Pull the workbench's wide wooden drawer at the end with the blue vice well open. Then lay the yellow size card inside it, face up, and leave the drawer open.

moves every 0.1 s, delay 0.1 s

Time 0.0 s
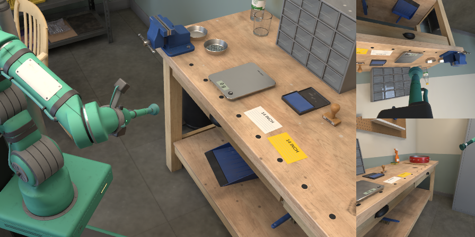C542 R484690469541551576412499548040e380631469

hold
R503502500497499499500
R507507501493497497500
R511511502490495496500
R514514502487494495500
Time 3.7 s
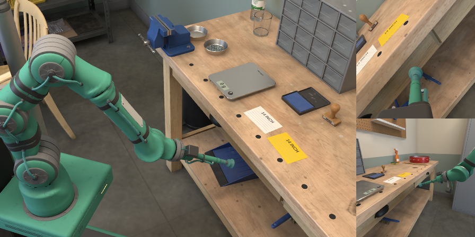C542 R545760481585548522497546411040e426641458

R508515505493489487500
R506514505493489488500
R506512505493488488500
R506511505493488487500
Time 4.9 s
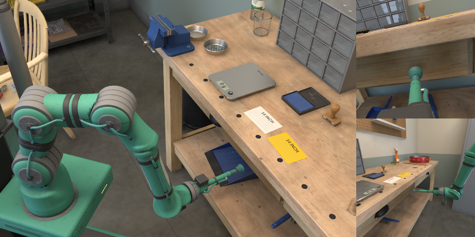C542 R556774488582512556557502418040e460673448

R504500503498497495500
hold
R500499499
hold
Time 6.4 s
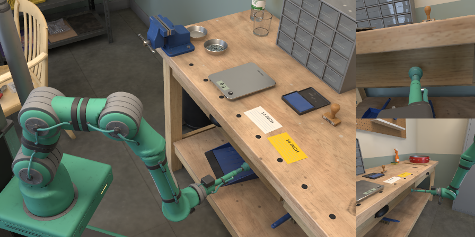C542 R561775491580509559560497420040e464678448

R518500509
R515500508500500500460
R512500506
R508500504
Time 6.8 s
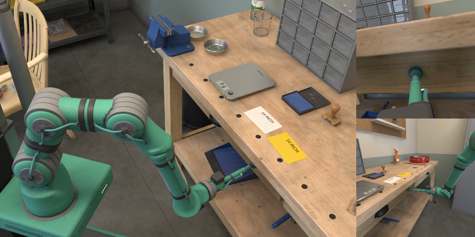C542 R569776495580509559560497420040e468681451

R503499502
hold
hold
hold
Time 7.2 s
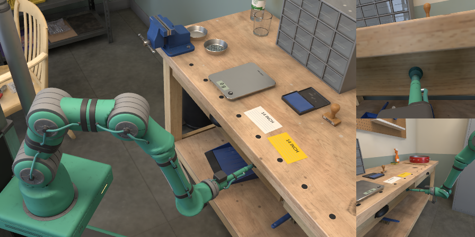C542 R571776496580509559559497420000e469682452

R497498497
R494498495
R489498493
R483498490
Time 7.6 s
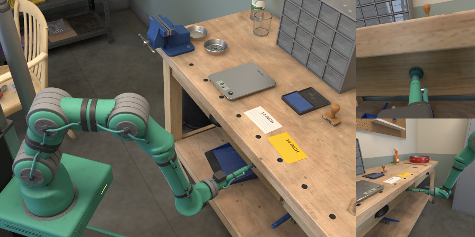C542 R570776496581508559559497419000e469682452

R477498487
R473498485
R469498483
R466499481
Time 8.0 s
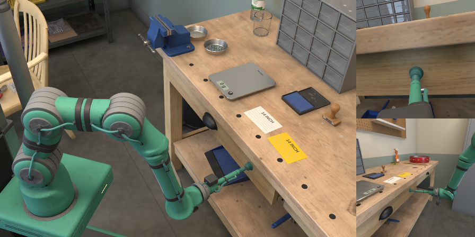C542 R562776492581508559559497419000e466680450

R462499479
R458499477
R455499475
R454499475
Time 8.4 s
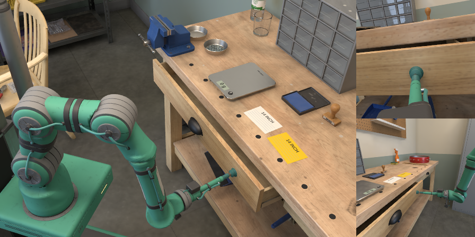C542 R546776484581508559559497419000e460677444

R454499475
R454499475
R455500475
R456500476
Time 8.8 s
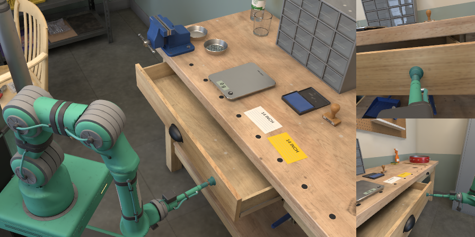C542 R527776475581508559559496419000e454674436

R459500477
R463500479
R468500481
R472500483
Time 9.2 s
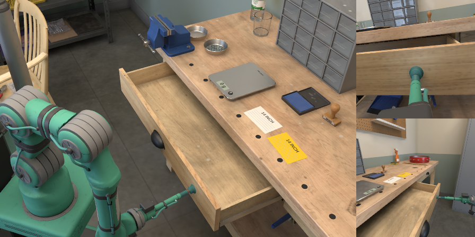C542 R511776467580508559559496420000e446673425

R476500485
R480500487
R485500490
R489500492500499501530
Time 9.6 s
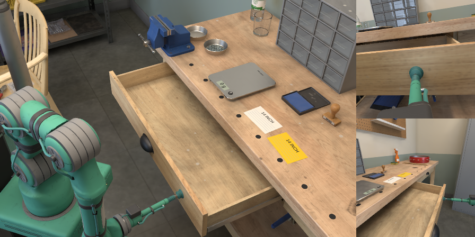C542 R502776462580508559559496420000e440673418

hold
hold
R498500496
hold
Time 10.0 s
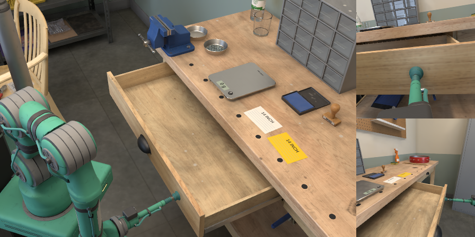C542 R500776460580508559560497420040e438673416

hold
R500499500
hold
hold
R495495497500498503500
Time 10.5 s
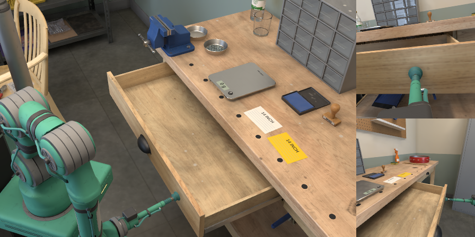C542 R500776460580509560560497420040e438673415

R490490493500497506500
R487481487501498507500
R486471483501500506500
R488461482502503504500
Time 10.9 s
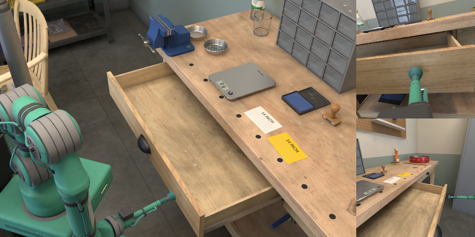C542 R495770456578515561562502421040e431665416

R494454485504506502500
R509455492505509502500
R524461499505511504500
R532474505504510505500
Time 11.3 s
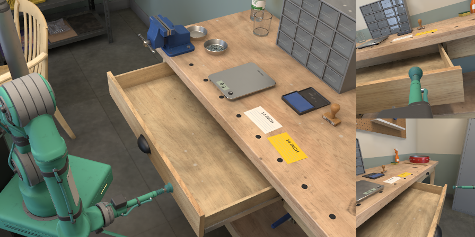C542 R496751451583516553552510415040e418648428

R534486509503508504500
R535492510502508504500
R534494511502508504500
R532494512502508504500
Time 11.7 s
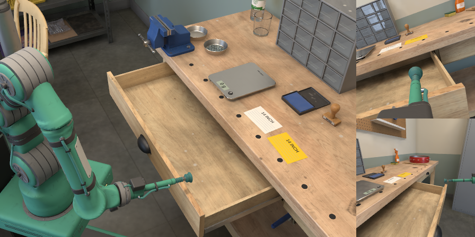C542 R511745455588521543540516410040e414641443

R532494512502508505500
R533492513503508505500
R534490513503509505500
R535489513503510506500
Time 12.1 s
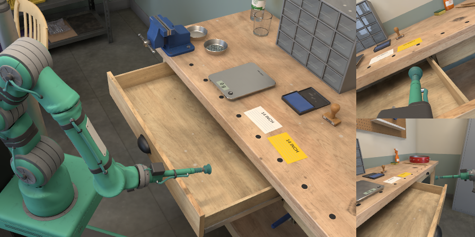C542 R526742461591526533527523406040e412638449

R536487515503510507500
R537487516504511509500
R537486517505511511500
R537486517505510512500
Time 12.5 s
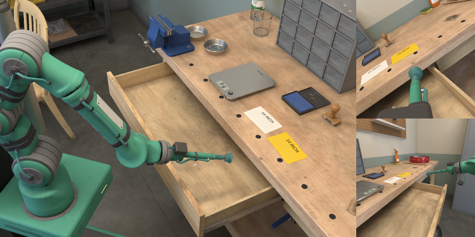C542 R542737468591535520509530405040e410636453

R536486516505508513500
R534487515505507514500
R532487515505506515500
R531488515505505516500
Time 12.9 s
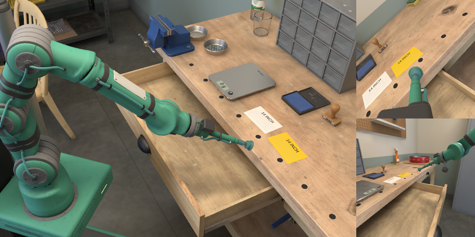C542 R558731475585552512490537408040e415634456

R531489515505504516500
R529491516505503516500
R527493516504503516500
R525497513503504516500
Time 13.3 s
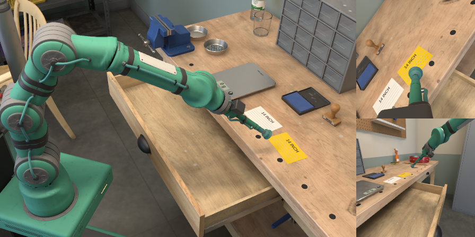C542 R572726482570570512476540411040e428634459

R522500511502505515500
R520503509502505514500
R518505507501505513500
R514507504501504511500
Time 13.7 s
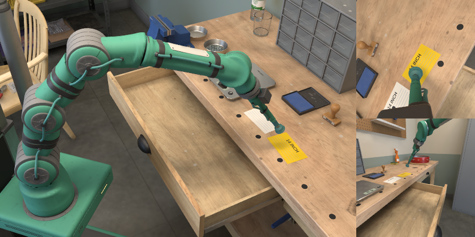C542 R582727487553584510461535415040e446640463

R510506503501503508500
R505503501501502504500
hold
hold
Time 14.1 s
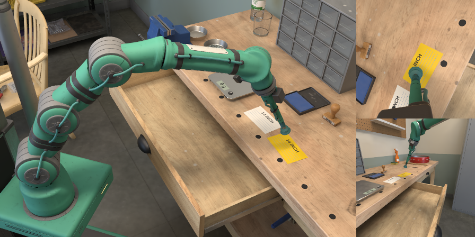C542 R586730489544589508454531417040e458648465

hold
hold
hold
R502503499499500503500
R503509499498500507500
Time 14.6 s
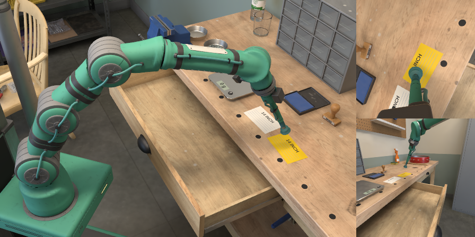C542 R586729489545589509454531417040e458647465

R505517499498500511500
R506520499498500512500
R506524499498501511500
R505524499499501509500
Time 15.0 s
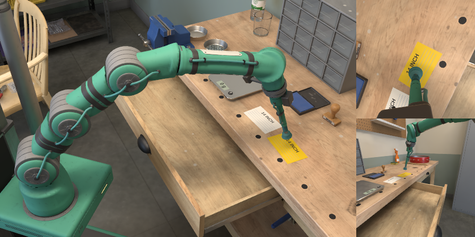C542 R588736488531595506450521416040e470658467

R504522499499500505500
R503519498499500501460
R501512499500500500500
R499509500
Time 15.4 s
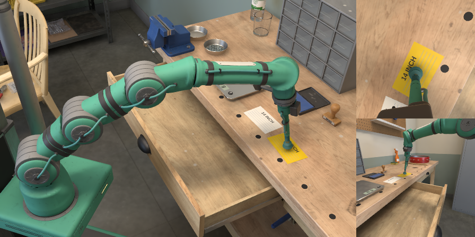C542 R591747488522597504448515416040e478668468

R499505500
hold
hold
R499499499
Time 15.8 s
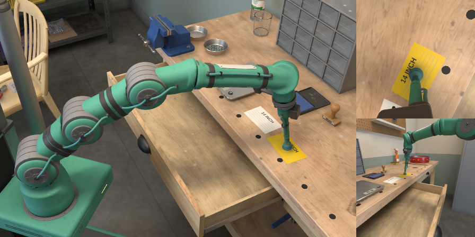C542 R591749488522597504448515416000e479669468

R499495499
R499490499
R499482499
R497478499
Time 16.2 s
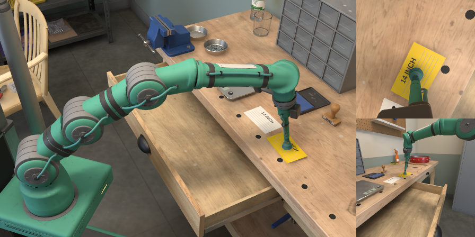C542 R591747488522598504448515416000e479669468

R494476499
R492476499
R489479498
R489483498
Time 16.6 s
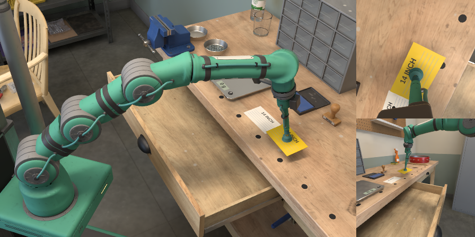C542 R588738488522597504448515416000e476665468

R493491499
hold
R499500499
hold
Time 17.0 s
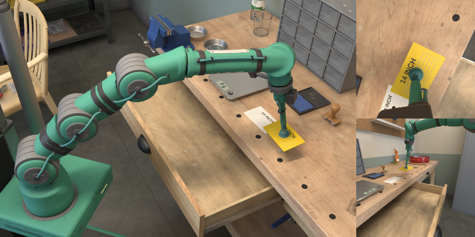C542 R586734487522597504448515416000e474662467

hold
R492498499501500497500
R483498498501500495500
R476496496501500493500
